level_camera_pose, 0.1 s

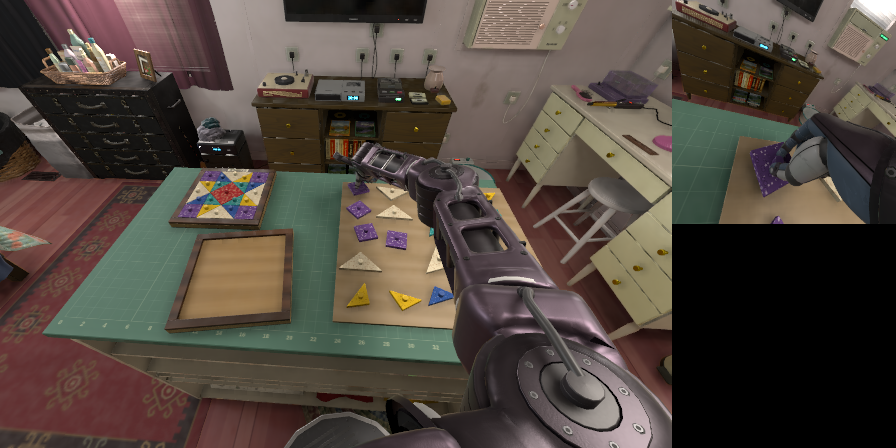R 74 532 656, -23 97 13, 49 0 87, 2, tips 13 29 105, 13 50 106, 5 37 60, -8 34 53, -18 33 48. Base. Head -28 48. Camera 1423, 0 74 67, 100 0 0
R518633414477597513549500587002t500500500i500500500m500500500r500500500l500500500 B500500500 E500500

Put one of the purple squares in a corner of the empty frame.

R515626412477597512544500590000t500506499i501494499m500500499r500500499l500500499
